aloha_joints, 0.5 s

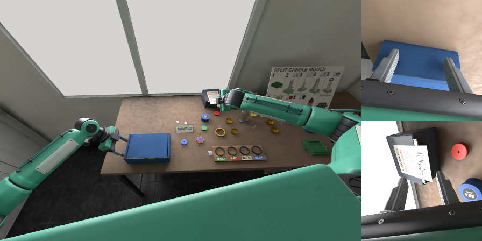R joints 51 60 -72 105 26 -54 -23, 667 -363 127, 70 -7 -71, -71 8 -70, 46. L joints 34 45 -51 100 77 -76 -62, 520 197 48, -8 -45 -89, 98 -18 0, 72. Torso joints 725. Base. Head -12 52. Camera 128 -16 709, 60 -13 -79, -21 -98 0
[0.588, 0.784, -0.881, 1.739, 1.339, -1.334, -1.088, 0.65, 0.892, 1.042, -1.255, 1.824, 0.457, -0.950, -0.398, 0.41, 0.725, 0.000, 0.000, 0.000, -0.211, 0.907]

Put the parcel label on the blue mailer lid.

[0.588, 0.784, -0.881, 1.740, 1.339, -1.334, -1.087, 0.65, 0.885, 0.973, -1.264, 1.681, 0.455, -0.870, -0.439, 0.41, 0.725, 0.000, 0.000, 0.000, -0.210, 0.907]
